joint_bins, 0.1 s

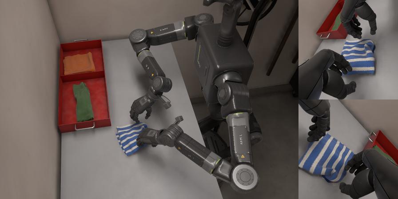R joints 78 7 -95 112 38 -90 92, 374 96 60, 1 0 -100, 97 25 1, 31, tips 15 24 124, 21 70 126, 4 71 125, -12 71 121, -27 73 109. L joints 22 75 -32 132 66 -51 10, 359 240 66, 4 -4 -100, -76 65 -5, 26, tips 15 -28 123, 21 -68 125, 4 -69 125, -12 -71 122, -28 -73 109. Torso joints 311. Base. Camera 462 894 1234, -9 -61 -79, -99 15 0

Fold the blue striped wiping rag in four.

126 124 128 125 128 121 135 84 128 128 128 128 128 128 128 128 128 128 128 128 128 128 128 129 128 127 126 137 129 114 87 128 128 128 128 128 128 128 128 128 128 128 128 128 128 128 128 128 128 128
